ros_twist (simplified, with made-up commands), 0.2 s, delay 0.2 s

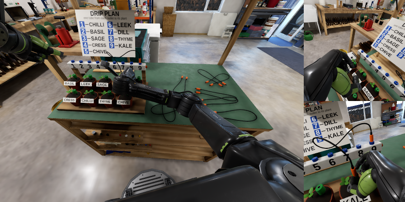R 648 52 139, 67 42 -61, 64 -74 19, 12, tips 17 28 106, 17 66 108, 7 44 74, -10 40 65, -22 40 58. L 563 256 324, 58 -40 -71, -57 -82 0, 11, tips 17 -29 106, 17 -66 108, 7 -43 74, -10 -41 66, -21 -39 59. Base. Camera 101 -14 493, 65 -14 -74, -21 -98 0

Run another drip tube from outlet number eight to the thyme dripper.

right_twist: {linear: {x: -0.137, y: -0.123, z: 0.129}, angular: {x: 0.00, y: 0.00, z: 0.00}}
right_gripper: {position: 0.012}
right_thumb: {thumb_x: 0.000, thumb_y: 0.000, thumb_z: 0.000}
right_index: {index_x: 0.000, index_y: 0.000, index_z: 0.000}
right_middle: {middle_x: 0.000, middle_y: 0.000, middle_z: 0.000}
right_ring: {ring_x: 0.000, ring_y: 0.000, ring_z: 0.000}
right_little: {little_x: 0.003, little_y: -0.001, little_z: 0.010}
left_twist: {linear: {x: 0.000, y: -0.004, z: 0.001}, angular: {x: 0.00, y: 0.00, z: 0.00}}
left_gripper: {position: 0.011}
left_thumb: {thumb_x: 0.000, thumb_y: 0.000, thumb_z: 0.000}
left_index: {index_x: 0.000, index_y: 0.000, index_z: 0.000}
left_middle: {middle_x: 0.000, middle_y: 0.000, middle_z: 0.000}
left_ring: {ring_x: 0.000, ring_y: 0.000, ring_z: 0.000}
left_little: {little_x: 0.000, little_y: 0.000, little_z: 0.000}
cmd_vel: {linear: {x: 0.000, y: 0.000}, angular: {z: 0.00}}
